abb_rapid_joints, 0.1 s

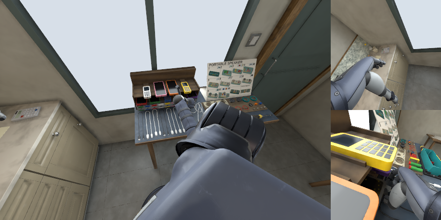R joints 1 17 36 85 -30 -77 108, 342 -668 21, 32 -34 -89, -67 -74 4, 4, tips 17 33 107, 18 59 109, 6 45 63, -10 43 55, -22 42 51. L joints 84 15 -50 88 46 -108 51, 607 61 454, 0 0 -100, -100 0 0, 96, tips 15 12 123, 21 -106 124, 4 -106 125, -13 -107 122, -28 -104 102. Torso joints 843. Base. Head -53 50. Camera 96 -60 691, 39 -51 -76, -79 -61 0
T_ROB_R: MoveAbsJ [1.1,16.8,35.9,84.7,-30.2,-76.6,108.3], vmax, fine, tool0;
T_ROB_R: g_MoveTo 4.2;
T_ROB_R: Set_thumb [17.4,32.8,106.6];
T_ROB_R: Set_index [18.0,59.3,108.5];
T_ROB_R: Set_middle [6.3,44.8,62.9];
T_ROB_R: Set_ring [-10.0,43.3,55.5];
T_ROB_R: Set_little [-22.1,41.5,50.6];
T_ROB_L: MoveAbsJ [84.0,15.3,-50.4,88.2,45.5,-107.9,50.6], vmax, fine, tool0;
T_ROB_L: g_MoveTo 96.0;
T_ROB_L: Set_thumb [15.1,12.0,123.1];
T_ROB_L: Set_index [21.1,-105.6,124.2];
T_ROB_L: Set_middle [4.0,-106.2,125.3];
T_ROB_L: Set_ring [-12.6,-106.9,121.5];
T_ROB_L: Set_little [-28.1,-104.4,102.2];
Set_torso [843.4];
Set_base [0.0,0.0,0.0];
Set_head [-52.6,49.7];

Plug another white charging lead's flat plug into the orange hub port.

T_ROB_R: MoveAbsJ [1.1,16.8,35.9,84.6,-30.2,-76.4,108.4], vmax, fine, tool0;
T_ROB_R: g_MoveTo 0.0;
T_ROB_R: Set_thumb [19.4,45.7,99.7];
T_ROB_R: Set_index [20.1,47.2,102.2];
T_ROB_R: Set_middle [6.2,44.6,63.6];
T_ROB_R: Set_ring [-10.2,42.7,55.9];
T_ROB_R: Set_little [-21.7,41.5,50.5];
T_ROB_L: MoveAbsJ [84.1,15.1,-50.5,88.0,45.4,-107.8,50.6], vmax, fine, tool0;
Set_base [-0.1,0.0,0.0];
